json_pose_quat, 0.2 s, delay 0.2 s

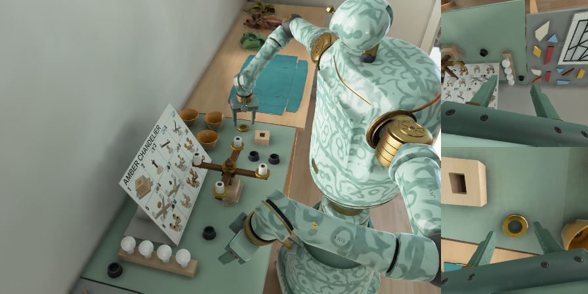R 302 -456 37, 0 0 -100, 100 4 0, 68. L 480 365 325, 35 -33 -88, 68 73 -1, 62. Base. Camera 556 850 1047, -8 -75 -66, -99 13 -3
{"right": {"position": [0.302, -0.456, 0.037], "rotation": [0.002, 0.693, 0.721, 0.000], "gripper": 0.068}, "left": {"position": [0.480, 0.365, 0.325], "rotation": [0.229, 0.352, 0.903, -0.093], "gripper": 0.062}, "base": [0.000, 0.000, 0.000]}

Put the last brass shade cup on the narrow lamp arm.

{"right": {"position": [0.303, -0.456, 0.019], "rotation": [-0.003, 0.693, 0.721, 0.001]}, "left": {"position": [0.481, 0.365, 0.325]}}
